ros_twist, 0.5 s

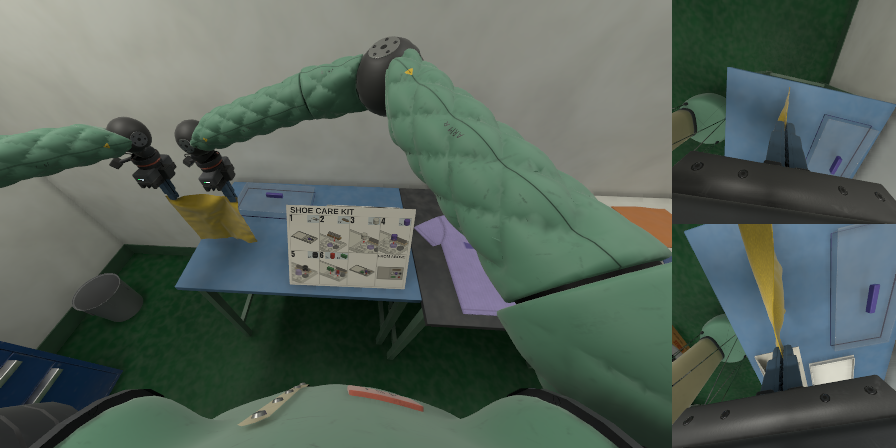R 699 347 273, -1 -14 -99, 100 -6 0, 2. L 710 547 274, 0 0 -100, 100 -7 0, 2. Base. Head 0 48. Camera 145 9 773, 66 -1 -75, 0 -100 1

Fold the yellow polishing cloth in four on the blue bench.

right_twist: {linear: {x: -0.093, y: -0.009, z: -0.080}, angular: {x: 0.00, y: 0.00, z: 0.00}}
right_gripper: {position: 0.000}
left_twist: {linear: {x: -0.092, y: 0.006, z: -0.073}, angular: {x: 0.00, y: 0.00, z: 0.02}}
left_gripper: {position: 0.000}
cmd_vel: {linear: {x: 0.000, y: 0.000}, angular: {z: 0.000}}
head: {pan: 0.00, tilt: 0.00}
